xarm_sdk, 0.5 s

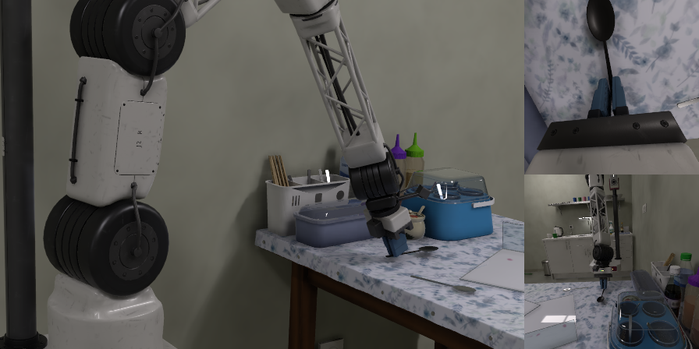R 779 115 31, 43 -1 -90, -4 -100 -1, 7. Camera -557 -1260 558, 56 80 -19, 82 -57 4
arm.set_servo_cartesian([778.8, 114.9, 31.2, -179.2, -25.8, -2.6])
arm.set_gripper_position(62)

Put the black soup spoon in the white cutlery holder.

arm.set_servo_cartesian([778.0, 125.1, 90.1, -170.5, -22.0, -13.1])
arm.set_gripper_position(0)
